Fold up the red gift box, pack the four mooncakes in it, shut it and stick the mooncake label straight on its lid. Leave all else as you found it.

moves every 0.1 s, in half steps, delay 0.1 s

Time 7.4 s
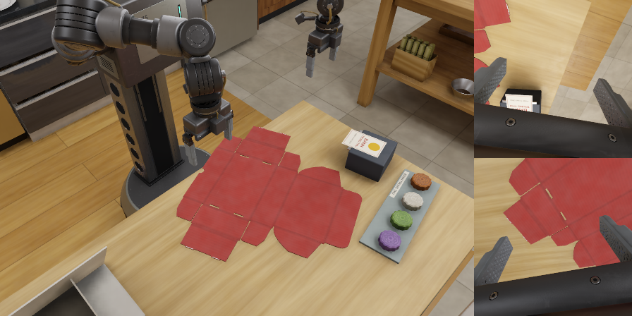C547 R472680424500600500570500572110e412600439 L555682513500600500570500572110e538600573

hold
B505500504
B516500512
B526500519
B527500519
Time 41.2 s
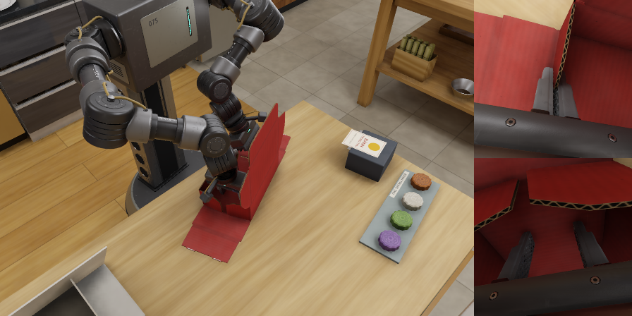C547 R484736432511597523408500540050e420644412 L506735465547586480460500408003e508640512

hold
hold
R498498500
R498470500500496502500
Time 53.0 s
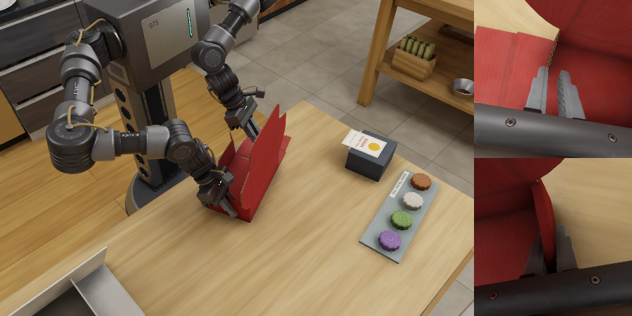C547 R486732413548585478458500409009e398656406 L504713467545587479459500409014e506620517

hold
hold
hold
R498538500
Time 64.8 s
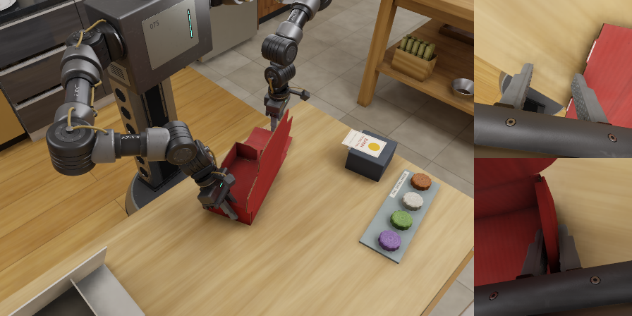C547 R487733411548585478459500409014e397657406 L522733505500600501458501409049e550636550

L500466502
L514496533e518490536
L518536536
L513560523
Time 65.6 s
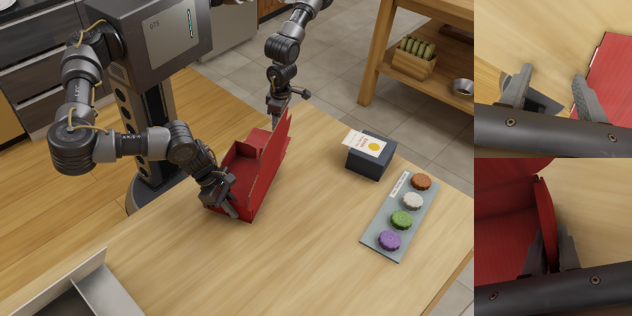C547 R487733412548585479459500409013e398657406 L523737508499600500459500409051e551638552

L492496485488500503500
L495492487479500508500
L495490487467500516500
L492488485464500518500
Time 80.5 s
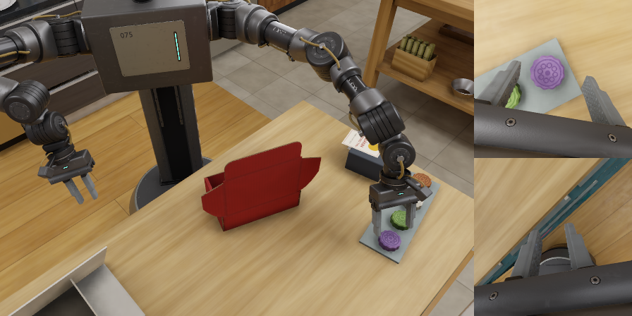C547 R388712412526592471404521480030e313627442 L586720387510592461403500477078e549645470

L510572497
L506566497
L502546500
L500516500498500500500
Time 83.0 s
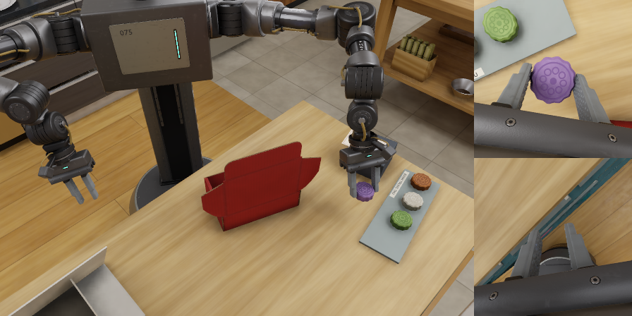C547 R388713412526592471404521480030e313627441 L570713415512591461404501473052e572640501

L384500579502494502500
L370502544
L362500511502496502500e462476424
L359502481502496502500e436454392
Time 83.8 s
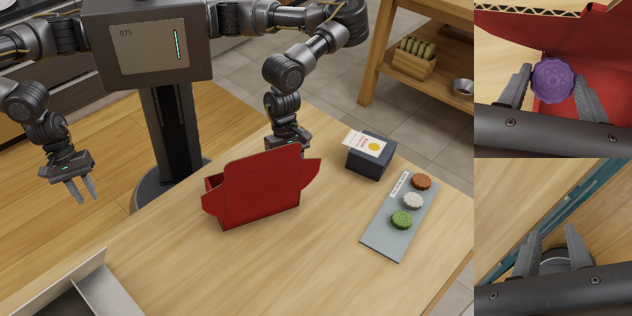C547 R388712412526592470404521480030e313627441 L518712424513592462406500467052e554628478

L368502454500496500500e373462405
L391500461e392466431
L419498473500498500500
L456498487
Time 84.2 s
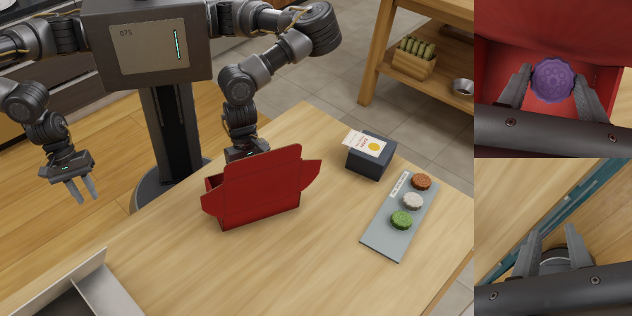C547 R388713412526592471404521480030e313627441 L496712416514592463406501465052e536623465

hold
hold
hold
hold
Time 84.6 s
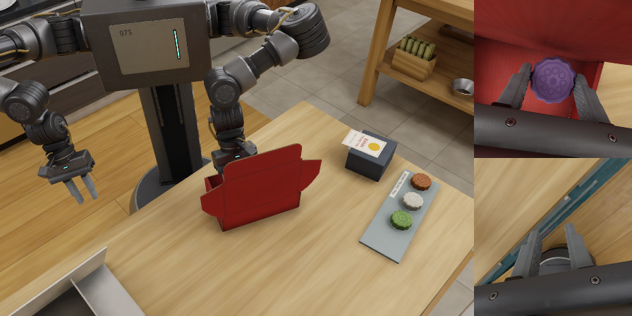C547 R388712412526592470404521480030e313627441 L491712415514592463407500464052e530622462

L498520500
L500544500
L500572498498502500500
L502584496
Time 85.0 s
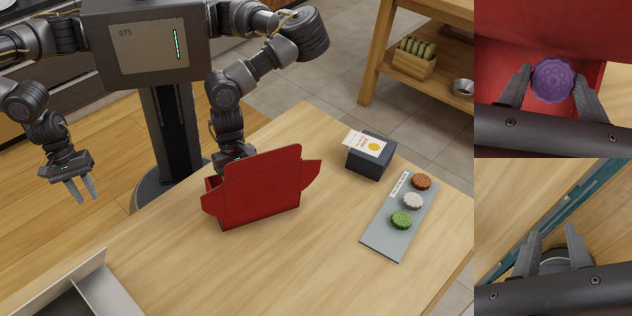C547 R388712412526592470404521480030e313627441 L491718415514592463406500465052e530627460

L500578498
L500562500
L500542500e499528494
L500530502e498514496
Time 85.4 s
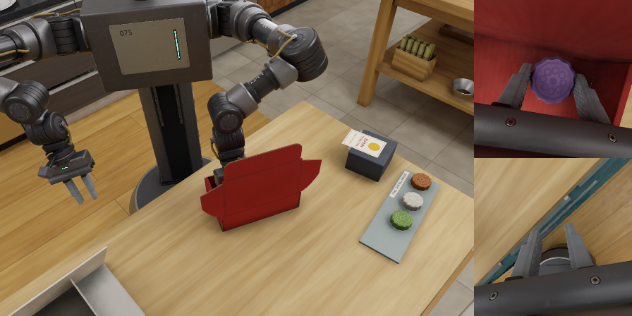C547 R388713412526592471404521480030e313627441 L491732414514592462406500465052e530637458

Le498504498
hold
hold
L500500500500500500524
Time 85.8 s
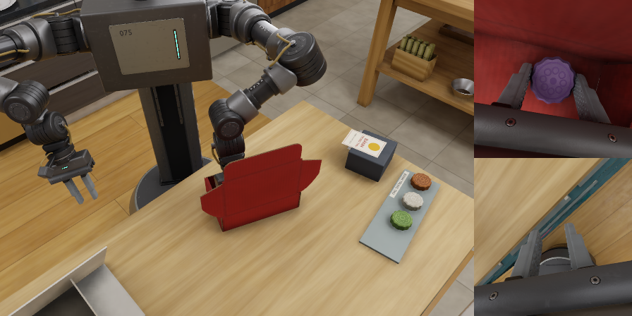C547 R388713412526592471404521480030e313627441 L491735414514591462406500465052e529638457

hold
hold
hold
L498486502
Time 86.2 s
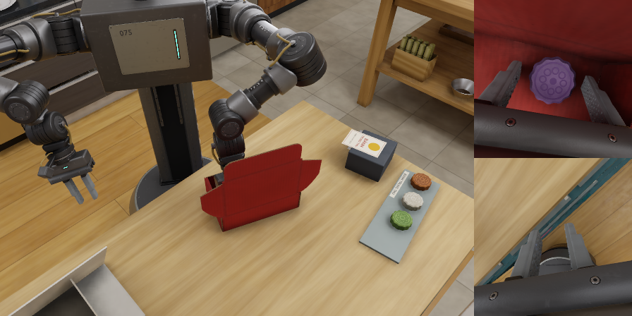C547 R388712412526592470404521480030e313627441 L491735414514591462406500465076e529638457

L498462504
L499426510
L500394514
L515392529502502500500
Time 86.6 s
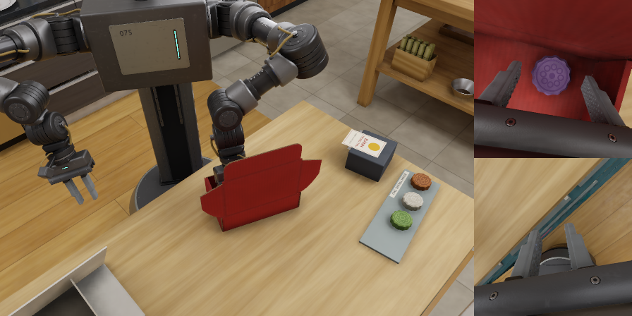C547 R388713412526592471404521480030e313627441 L491722416514591462406500465076e531629460

L543414546e550434553
L575450564502502500500e580460568
L599478576500502500500e599486582
L613496582500504500500e613506598
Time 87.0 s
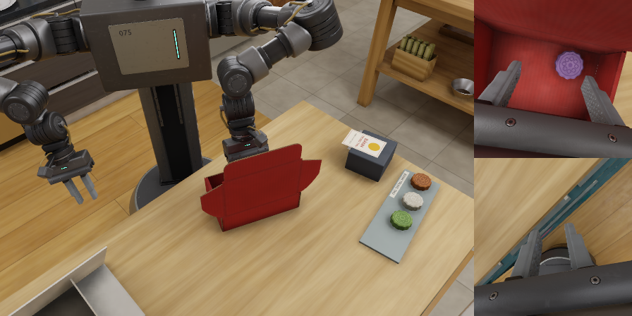C547 R388713412526592471404521480030e313627441 L500710425513592462406500467076e539621468

L617502580e615518612
L620504566502504500500e612532623
L627506545e602540630
L634508516500504500500e581546622
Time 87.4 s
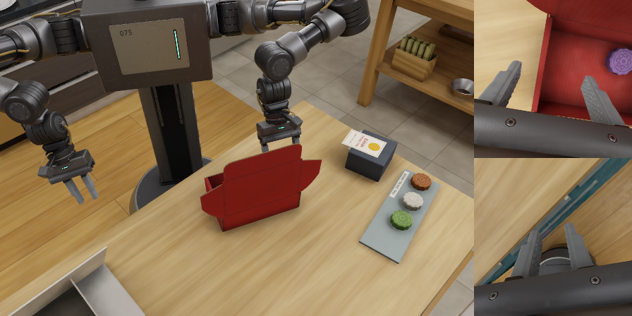C547 R388712412526592470404521480030e313627441 L523711439512592462405500469076e561624489

L635512485500504500500
L630514458500504500500
L624516438
L617514427500504498500
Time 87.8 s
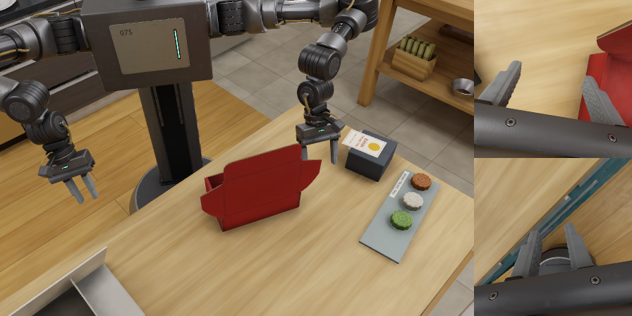C547 R388712412526592470404521480030e313627441 L549713435511592462404499472076e574633509

L616514423
L618514421498504498500e488508465
L616514423e481504450
L614514421498504498500
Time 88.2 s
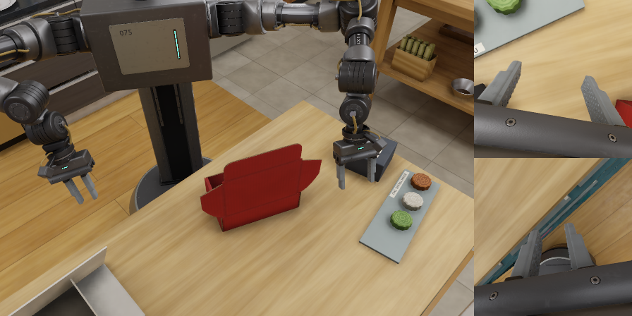C547 R388712412526592470404521480030e313627441 L572716421510592462403500474076e574636507

L614514421
L601512429500504498500
L580510441
L550506460
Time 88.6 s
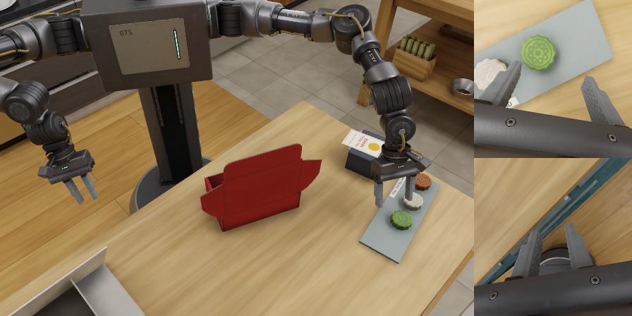C547 R388713412526592470404521480030e313627441 L595719406509592462403500477076e565640489

L522502480
hold
hold
hold
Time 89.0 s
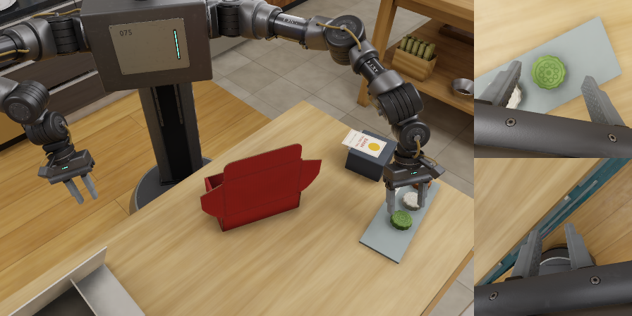C547 R388712412526592470404521480030e313627441 L598720403509592462403500477076e562642485

hold
hold
L504526498500500500503
L510554497
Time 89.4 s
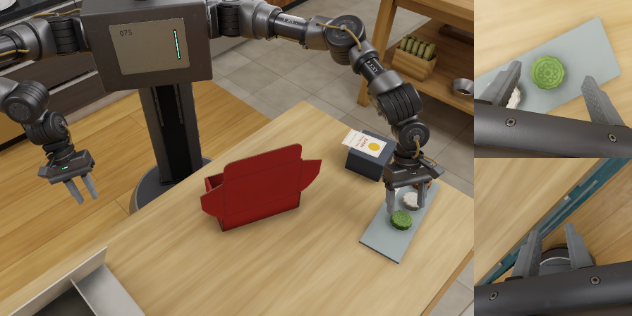C547 R388713412526592471404521480030e313627441 L598720403510592461403500477076e562642485

L510572497
L504566498
L500544500
L500518502498500500500
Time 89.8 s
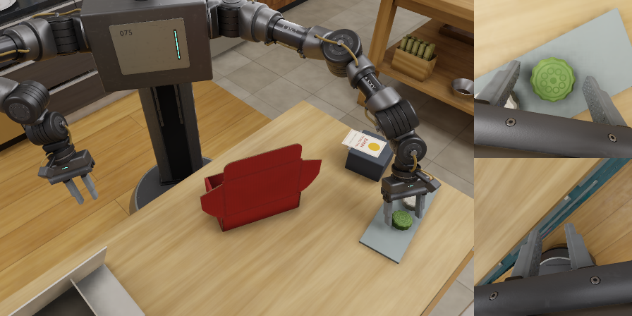C547 R388713412526592471404521480030e313627441 L600732403509592462403500477079e561650482

hold
hold
hold
L500500500500500500470
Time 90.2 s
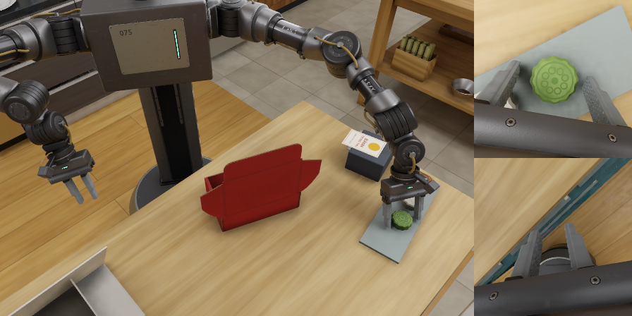C547 R388712412526592470404521480030e313627441 L600733403509592461403500477079e561652482

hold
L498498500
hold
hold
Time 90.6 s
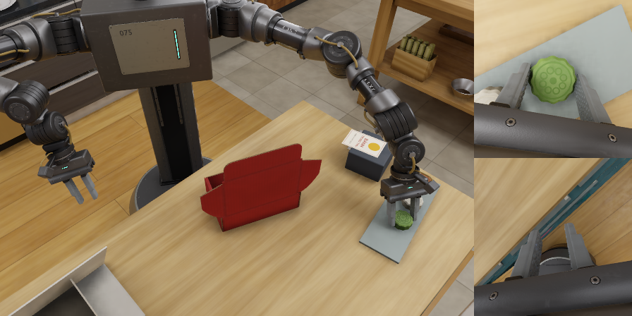C547 R388712412526592470404521480030e313627441 L600733403509592461403500477053e561651482

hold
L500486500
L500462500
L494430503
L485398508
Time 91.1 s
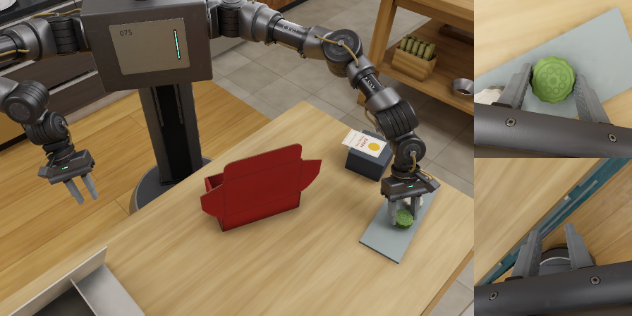C547 R388713412526592471404521480030e313627441 L600731403509592461403500477052e561650482

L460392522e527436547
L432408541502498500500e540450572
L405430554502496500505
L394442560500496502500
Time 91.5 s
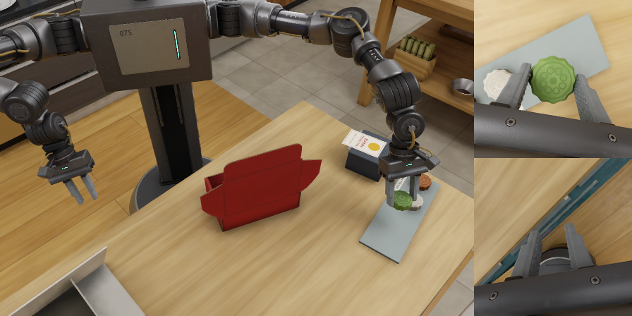C547 R388713412526592471404521480030e313627441 L593712407510592461403500476054e567638492

L388450560500496502500
L386452561500496502500e515472547
L382458559502496502500e505468530
L381466555502496502500
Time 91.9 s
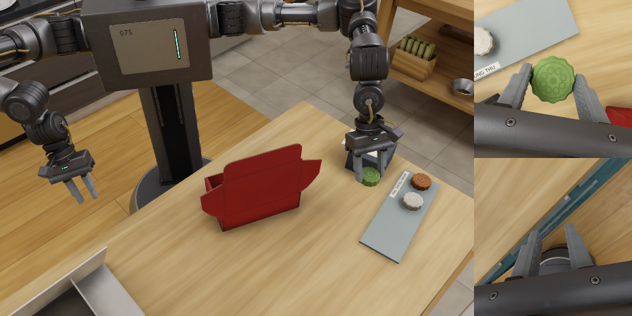C547 R388712412526592471404521480030e313627441 L572702418511591461404500473052e573633505

L374480544502496500500
L368498530502496500500e476468462
L369520512502494502500e463470438
L369538496e451480417
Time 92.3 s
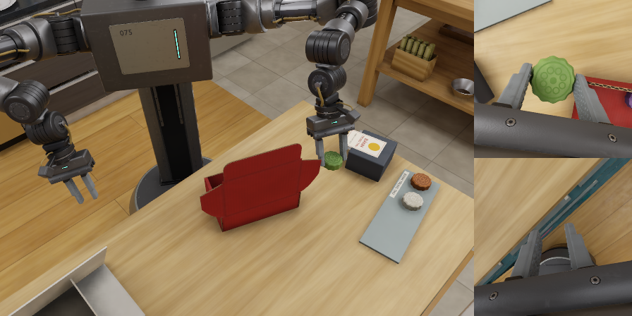C547 R388712412526592470404521480030e313627441 L548697427513591461405501470052e571628504

L374552483500496502500e439494402
L379558475500496500500
L395554475500496500500
L417542481
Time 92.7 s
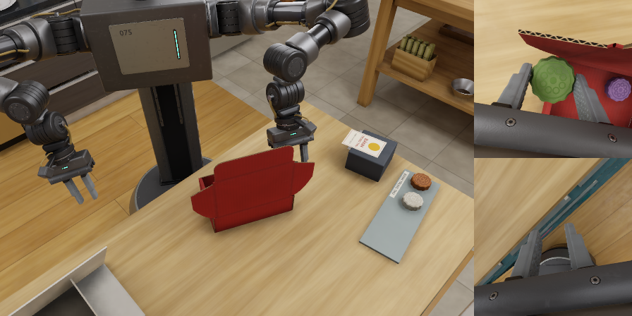C547 R388713412526592470404521480030e313627441 L521708424514592463406500467052e556626481

L446526488
L477512496
L494504501
hold
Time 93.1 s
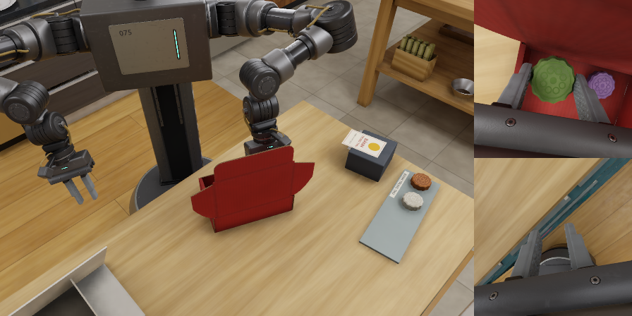C547 R388713412526592471404521480030e313627441 L512712422514592462406500466052e551627475

L500500500
L498500498
L483512494500502500500
L470530487500506500500
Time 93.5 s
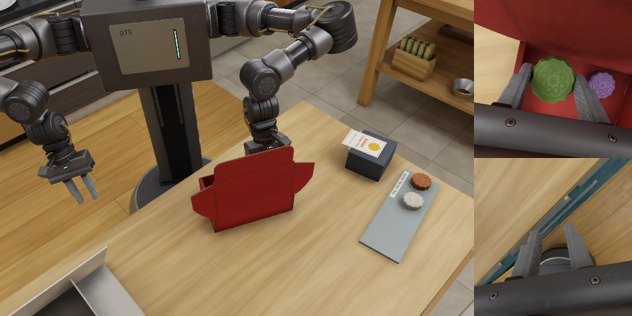C547 R388713412526592471404521480030e313627441 L511712422514592462406500466052e550628475

L473562489500506500500
L485584494e491554477
L496588498e494552483
L500572500e497544488
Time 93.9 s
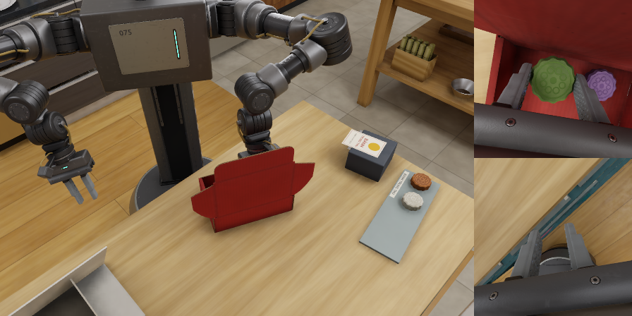C547 R388713412526592471404521480030e313627441 L507723420513592462405500469052e548634470

L502550502
L500530502
L500514500
hold
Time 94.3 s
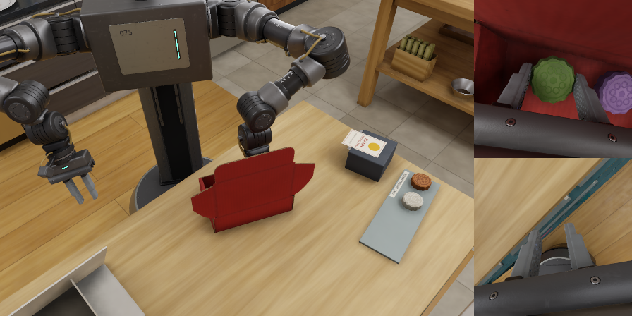C547 R388712412526592470404521480030e313627441 L507734420513592462405500469052e547641469

hold
L500502500500500500524
hold
hold
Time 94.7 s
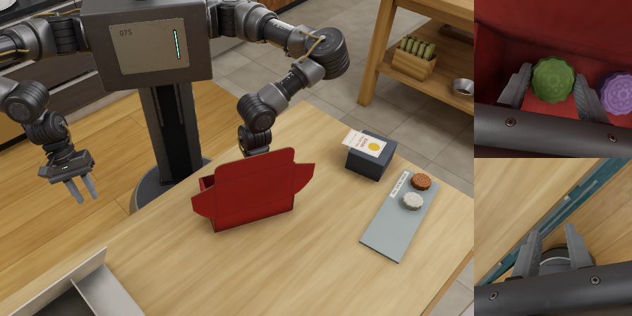C547 R388712412526592470404521480030e313627441 L507735420513592462405500469056e547642468

hold
hold
hold
L500486502
L498462504
